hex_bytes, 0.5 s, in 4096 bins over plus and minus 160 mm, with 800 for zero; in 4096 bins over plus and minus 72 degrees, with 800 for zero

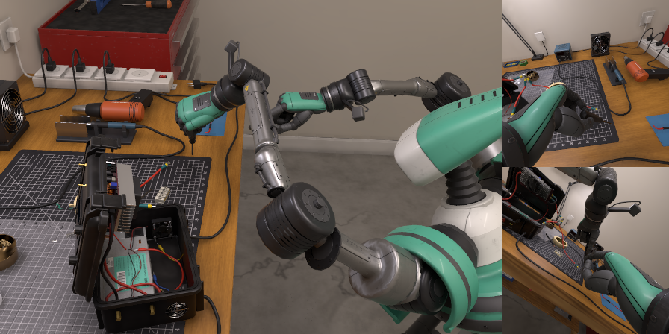R 76 569 966, -50 86 -4, -86 -50 -7, 0, tips 33 78 94, 29 110 121, 5 40 64, -10 37 59, -22 37 55. L -112 549 957, -9 88 47, 98 0 19, 3, tips 17 -36 124, 16 -62 125, 7 -45 63, -10 -43 56, -22 -42 51. Camera 685, 2 56 83, 100 -3 0

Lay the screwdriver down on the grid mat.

7FB7FF803800800800FFF8008008008008008008008008008008008008008008005AE8188BE7FC70C7EBFFF7F28047F6800800800800800800800800800800800800
